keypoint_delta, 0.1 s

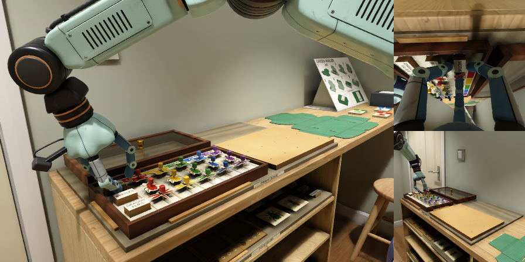R -168 235 500, 27 92 29, -20 -24 95, 32, tips 0 -24 146, 21 12 146, -21 12 146. Base. Camera 291, -1 27 96, 100 3 0

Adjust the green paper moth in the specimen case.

R500493500502502496500500505t500500500i501500500m500500500
